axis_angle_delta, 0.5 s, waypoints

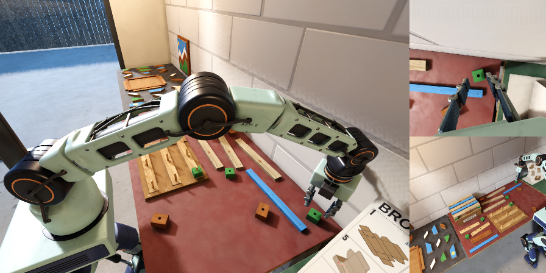R 698 -192 75, 16 8 -98, 38 -93 -1, 48. Base. Camera 219 -402 630, 31 75 -59, 92 -39 -1

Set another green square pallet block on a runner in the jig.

position: 0.3 -0.1 -4.8; rotation: -0.68 0.23 -0.70 0.7
base: 0.0 0.0 0.0
